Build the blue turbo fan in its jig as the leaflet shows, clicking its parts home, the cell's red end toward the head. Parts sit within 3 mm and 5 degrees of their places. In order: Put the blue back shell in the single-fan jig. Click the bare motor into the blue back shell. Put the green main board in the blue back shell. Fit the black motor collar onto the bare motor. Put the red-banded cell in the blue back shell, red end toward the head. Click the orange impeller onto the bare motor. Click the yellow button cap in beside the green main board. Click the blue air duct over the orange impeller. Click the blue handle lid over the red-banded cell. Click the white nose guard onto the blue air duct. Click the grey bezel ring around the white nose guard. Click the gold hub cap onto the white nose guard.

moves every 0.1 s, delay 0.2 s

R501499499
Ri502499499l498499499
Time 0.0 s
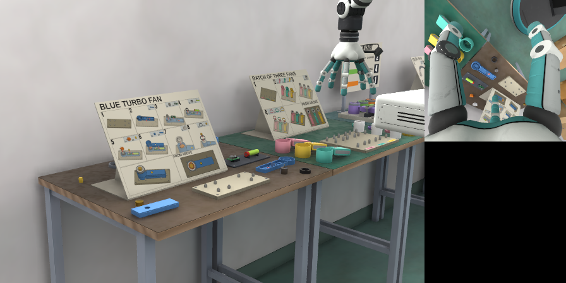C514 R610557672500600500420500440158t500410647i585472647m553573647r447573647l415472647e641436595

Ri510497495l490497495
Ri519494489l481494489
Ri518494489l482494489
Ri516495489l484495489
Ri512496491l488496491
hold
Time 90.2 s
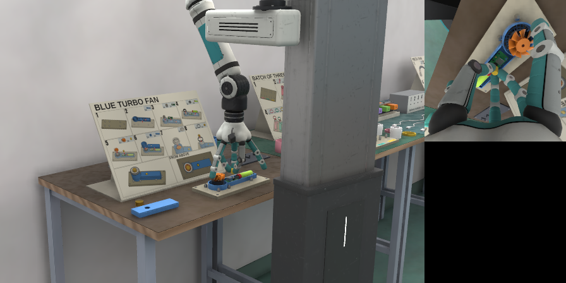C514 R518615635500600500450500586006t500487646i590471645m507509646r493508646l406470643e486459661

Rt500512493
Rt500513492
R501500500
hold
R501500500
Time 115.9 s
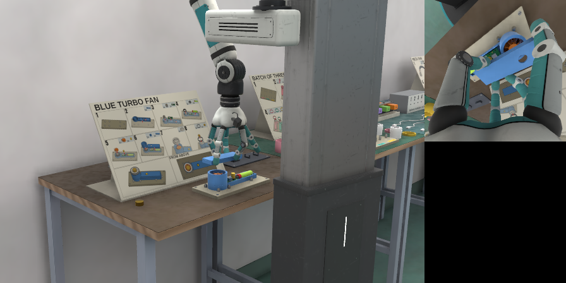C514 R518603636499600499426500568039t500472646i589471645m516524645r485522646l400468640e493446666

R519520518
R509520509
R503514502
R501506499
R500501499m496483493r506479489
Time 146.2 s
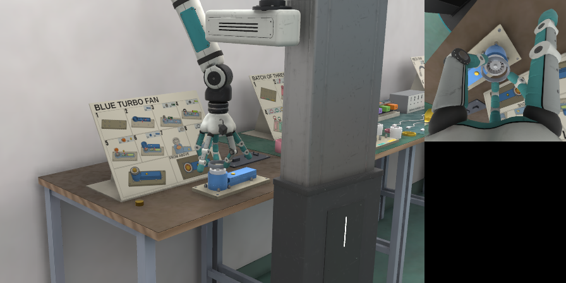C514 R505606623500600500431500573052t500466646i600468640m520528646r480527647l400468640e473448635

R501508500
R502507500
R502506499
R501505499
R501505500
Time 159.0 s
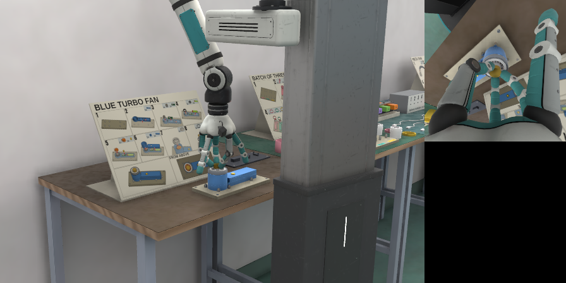C514 R505607622500600501432500573019t500485646i600468640m511515647r489515646l411471645e472450633

hold
Rt500505498m497495498r503496498
R501498500t500499500m500499500r500499500
Rm500501500r500501500
Rm500501500r499501500
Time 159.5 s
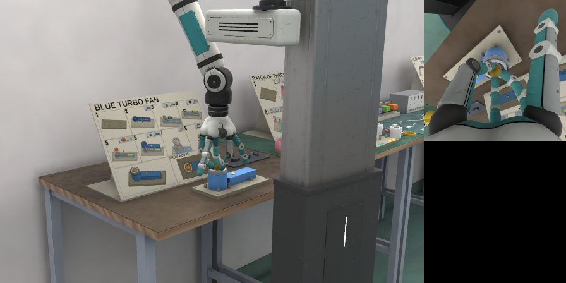C514 R505608622500600501432500573020t500483647i600468640m511515647r489516647l411471645e472449633

Rt500500499m501501499
Rt500499499m501501499r499501499
Rt500496499m503503499r498503499
Rt500496500m502503500r498503500
Rt500496500i504499497m501502500l492497496
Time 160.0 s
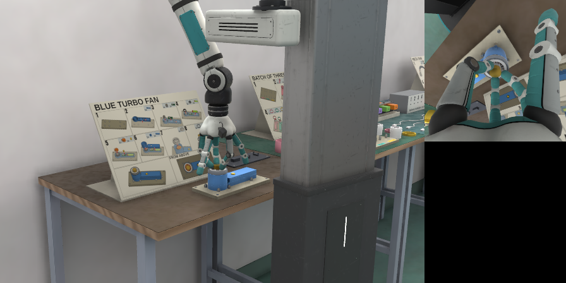C514 R505608623500600501432500573025t500481646i600468640m512517646r487518646l411471645e473449633

Rt500501501i513496489m499499501r500500501l476492484
R501497500t500504500m497496500r503496500
R501494500t500504500
R501494501t500505500m497495500r503496500
R501496501499500500500t500504500m497496500r503496500
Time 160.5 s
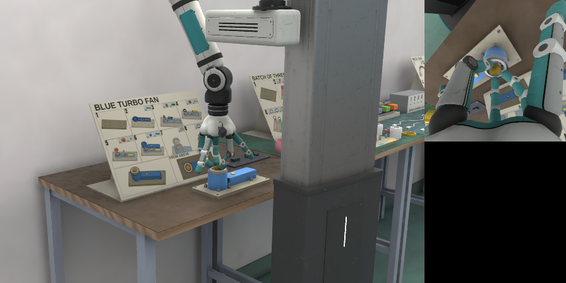C514 R505606623500600501432500573023t500482646i609465633m512516647r488517647l389464631e473448633

R501498501r503496500
Rt500503498m498497498r502497498
R501500500t500509496i501500499m495493496r505494496l503501503
R501501500t500501500i503499497m499499500r501499500l500500499
R501503500t500503498i501499498m497496498r503496498l502501502
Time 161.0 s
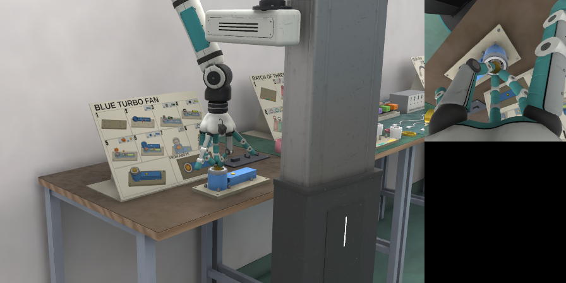C514 R505606623500600500432501573010t500488645i610465632m508511645r492511645l388463630e474447635

R502505500t500495503i504498496m502503502r499502502l499500499
R502505500l496499496
R502506500t500496503i504499496l496499496
R502506500t500496503i504499497m502503502
R502507500t500495502m502503502
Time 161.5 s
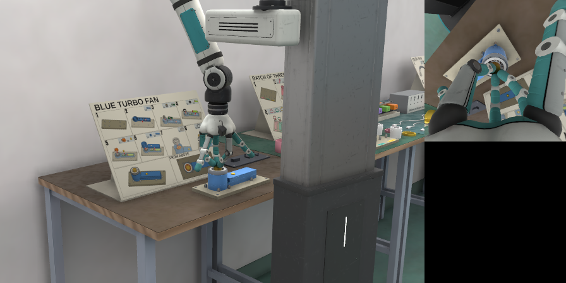C514 R505607623500600500432500573009t500488645i611464631m508510645r492512646l390464631e473448635

Rt500494503
R501507500i501500499m502504503
R502504500t500495503
R503500499m503506505
R503497499m502504503
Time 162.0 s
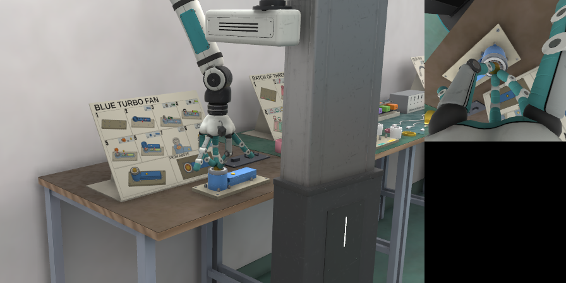C514 R505607623500600500432500573012t500485647i613463629m508510645r492512646l390464632e473448635

R502493500m500499500
R501492500t500501499m499498498
R501493500t500503498
hold
Rt500502499
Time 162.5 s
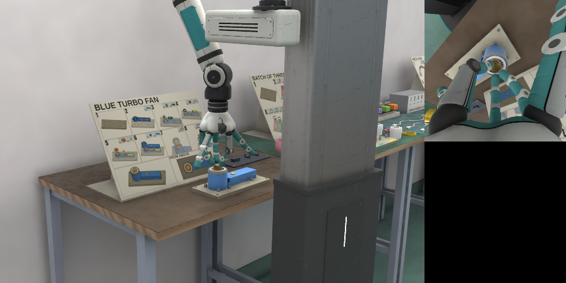C514 R505604623500600500432500573015t500484647i613464629m509512647r492512646l390464632e474445634

hold
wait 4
R501488500t500496500m502503500r497503500
R499477501t500493500m504506500r495506500
R492469504501500501500t500490500m506508500r494508500
R485466508t500489500m507509500r493509500
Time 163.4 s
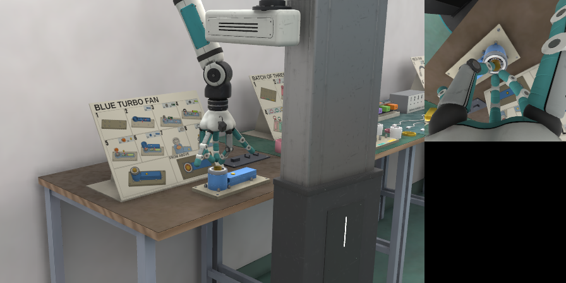C514 R505601623500600500432500573016t500483646i613464629m509513646r491513646l390464632e476440634

R480468511500500500500t500489500m507510500r493510500
R478472512t500489500m507510500r493510500
R480478511t500490500m506509500r494509500
R485484508
R492491504
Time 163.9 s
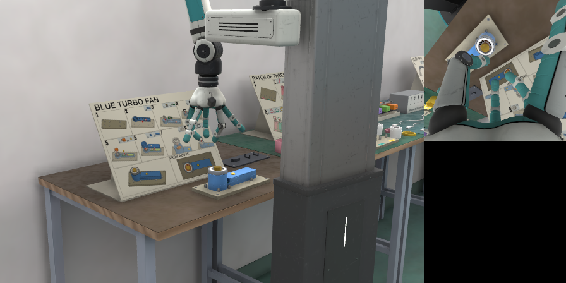C514 R495585628500600500432500573050t500467646i613464629m519526646r481526646l390464632e486420632

hold
hold
hold
hold
hold
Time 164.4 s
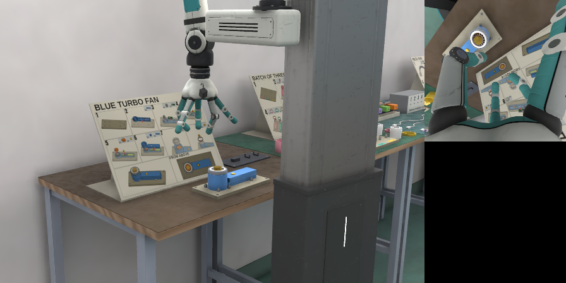C514 R492581630500600500432500573060t500462646i613464629m522531646r478531646l390464632e488417631

hold
hold
hold
hold
hold
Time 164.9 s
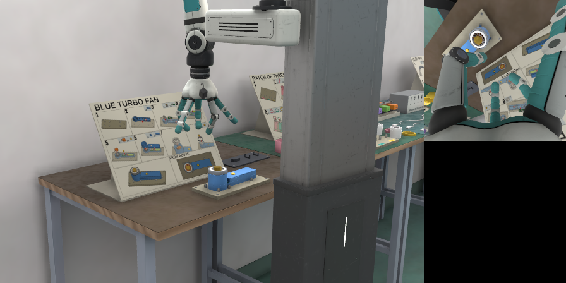C514 R492582630500600500432500573060t500462646i613464629m522531646r478531646l390464632e488417631

done
